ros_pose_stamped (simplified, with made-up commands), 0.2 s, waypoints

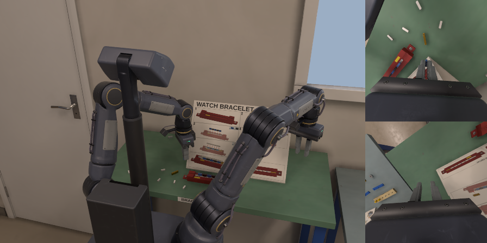R 383 -473 180, 0 0 -100, 41 91 0, 23. L 402 -12 71, 1 -3 -100, 81 58 -1, 5. Base. Camera -766 -379 887, 84 27 -47, 29 -96 -3
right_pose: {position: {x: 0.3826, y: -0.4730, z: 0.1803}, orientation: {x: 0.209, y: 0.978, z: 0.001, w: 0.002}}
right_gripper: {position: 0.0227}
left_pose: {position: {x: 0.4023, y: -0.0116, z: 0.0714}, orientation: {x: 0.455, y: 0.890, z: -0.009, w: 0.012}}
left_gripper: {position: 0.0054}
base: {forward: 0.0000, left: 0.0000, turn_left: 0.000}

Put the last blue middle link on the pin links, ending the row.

right_pose: {position: {x: 0.3827, y: -0.4731, z: 0.1802}, orientation: {x: 0.209, y: 0.978, z: 0.001, w: 0.002}}
left_pose: {position: {x: 0.3804, y: -0.0469, z: 0.0708}, orientation: {x: 0.524, y: 0.852, z: -0.010, w: 0.013}}
left_gripper: {position: 0.0004}
